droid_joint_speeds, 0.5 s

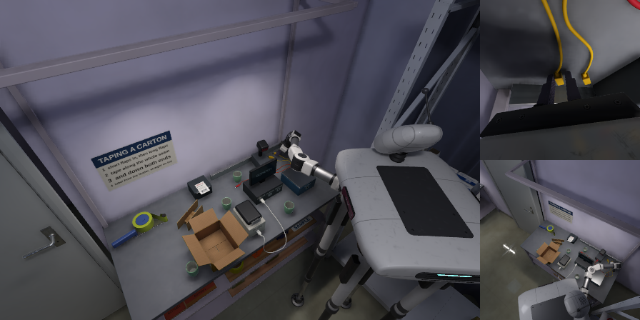R joints -59 92 106 69 113 72 94, 845 374 20, 17 46 -87, -93 36 0, 21. Torso joints 636. Base. Camera -581 551 1253, 73 5 -68, 6 -100 -1

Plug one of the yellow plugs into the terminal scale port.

[-0.13, 0.04, -0.10, 0.12, -0.07, -0.05, -0.01, 0.81, 0.000, 0.000, 0.000, 0.000]
